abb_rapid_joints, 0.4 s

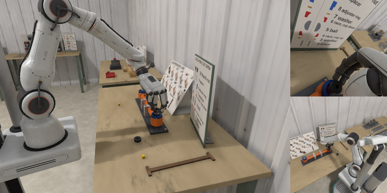R joints -15 16 112 -64 68 94, 590 4 122, -1 0 -100, 33 -94 0, 32, tips 20 39 176, 33 93 178, 8 92 178, -15 61 80, -31 59 72. Torso joints 529. Base. Camera 201 -772 549, 36 85 -38, 92 -40 -3
MoveAbsJ [-14.7,16.3,112.1,-63.7,68.2,93.5], vmax, fine, tool0;
g_MoveTo 31.5;
Set_thumb [19.9,39.4,176.5];
Set_index [33.4,92.8,177.9];
Set_middle [8.2,91.8,177.9];
Set_ring [-14.7,61.2,79.5];
Set_little [-31.2,59.4,72.0];
Set_torso [529.4];
Set_base [0.0,0.0,0.0];

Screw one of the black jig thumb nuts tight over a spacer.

MoveAbsJ [-12.9,17.4,110.4,-63.7,67.4,92.1], vmax, fine, tool0;
g_MoveTo 45.7;
Set_thumb [21.1,33.4,176.5];
Set_index [33.5,99.7,177.9];
Set_middle [9.2,100.0,177.9];
Set_ring [-13.6,56.1,87.4];
Set_little [-30.4,57.1,77.6];
Set_base [-0.1,0.1,0.0];
